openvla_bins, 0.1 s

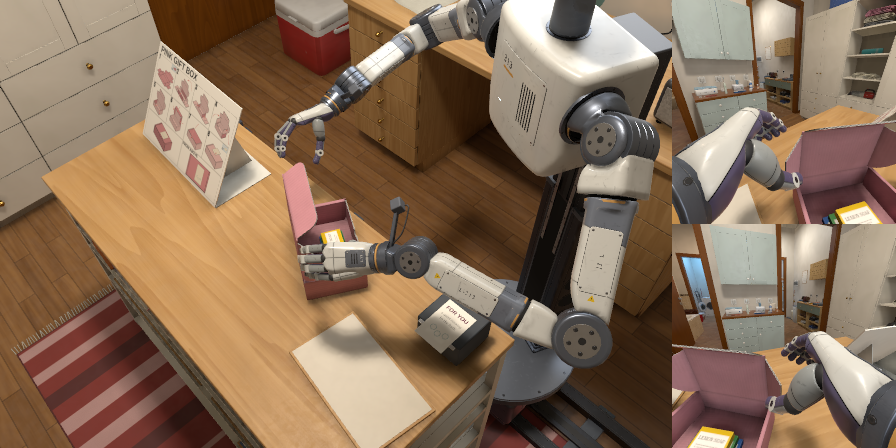R -88 -166 1495, -18 98 8, -95 -15 -28, 70, tips 15 4 124, 21 89 126, 4 89 125, -13 90 122, -27 92 108. L -28 59 1303, -44 3 90, 90 -4 44, 70, tips 15 -4 124, 21 -89 126, 4 -89 125, -12 -90 122, -28 -89 109. Base. Camera 2092, -7 -64 -77

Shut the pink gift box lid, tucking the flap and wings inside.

128 127 126 129 114 123 184 128 128 128 128 128 128 128 128 128 128 128 128 128 128 128 127 127 128 126 132 141 186 128 128 128 128 128 128 128 128 128 128 128 128 128 128 128 128 128 128
